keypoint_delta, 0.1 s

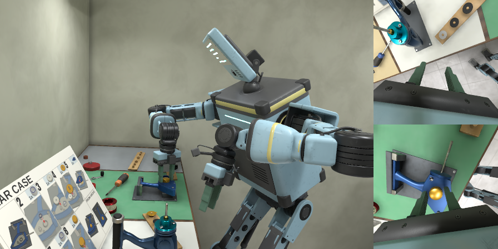R -56 470 1161, 1 100 0, 82 0 57, 41. L 88 384 765, -25 96 -15, 49 26 83, 49. Base. Camera 540, 1 19 98, 100 -7 0

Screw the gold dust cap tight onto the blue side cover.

R500491500500500500500500500 L500500500 B500500500
